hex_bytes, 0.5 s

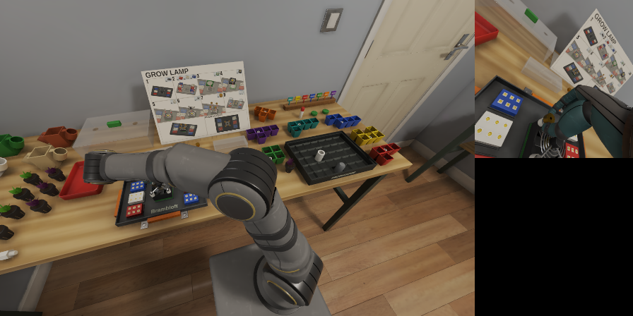R -287 476 342, 0 100 0, 7 0 100, 8, tips 10 25 105, 13 54 106, 6 38 53. Base. Camera 548, 0 74 67, 100 0 0

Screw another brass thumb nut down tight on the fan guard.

7F280C790800800800CA681B7A37FA8008537F98007F586F800800800
